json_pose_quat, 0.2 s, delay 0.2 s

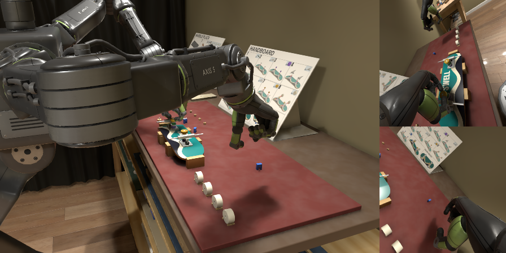R 472 -296 131, 0 0 -100, 94 35 0, 22, tips 17 21 107, 17 72 108, 7 43 74, -10 40 66, -22 39 60. L 403 60 79, 0 0 -100, -49 87 0, 6, tips 19 -32 106, 18 -62 109, 6 -45 63, -11 -43 56, -22 -42 51. Base. Camera 136 -851 425, 31 88 -36, 94 -34 -1
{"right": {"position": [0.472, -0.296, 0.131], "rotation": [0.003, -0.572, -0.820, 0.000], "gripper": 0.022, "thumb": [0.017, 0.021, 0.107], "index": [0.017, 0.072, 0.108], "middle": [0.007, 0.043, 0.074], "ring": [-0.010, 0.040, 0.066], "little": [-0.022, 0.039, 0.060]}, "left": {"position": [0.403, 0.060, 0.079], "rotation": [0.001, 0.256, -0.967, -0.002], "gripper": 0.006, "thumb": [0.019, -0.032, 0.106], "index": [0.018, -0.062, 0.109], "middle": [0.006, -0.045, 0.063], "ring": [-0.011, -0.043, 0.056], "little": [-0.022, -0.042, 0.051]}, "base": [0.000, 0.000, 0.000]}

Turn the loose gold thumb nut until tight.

{"right": {"position": [0.472, -0.295, 0.131], "middle": [0.007, 0.044, 0.073], "little": [-0.021, 0.039, 0.060]}, "left": {"position": [0.405, 0.060, 0.078], "rotation": [0.002, 0.116, -0.993, 0.001], "gripper": 0.000, "thumb": [0.019, -0.043, 0.101], "index": [0.021, -0.049, 0.102], "middle": [0.006, -0.044, 0.063], "ring": [-0.010, -0.043, 0.056], "little": [-0.021, -0.042, 0.051]}}
